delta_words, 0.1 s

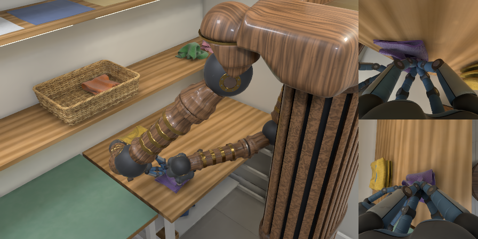R -23 1104 1239, -1 70 71, -11 71 -70, 5, tips 0 -4 181, 8 6 182, -3 21 174, -5 7 181. L -112 1142 1294, 66 69 30, -75 63 20, 4, tips 0 11 178, 16 -3 181, -1 -12 179, -5 0 177. Base. Camera 1196, -2 55 83, 100 3 0

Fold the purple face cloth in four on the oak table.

R left 5 down 3 near 9 tipaway 3 tipright 2 close 5t500536473i449494457m503469478r552493458 L left 1 away 1 tipaway 0 close 3t500470477i451502460m501543462r539501465 B500500500
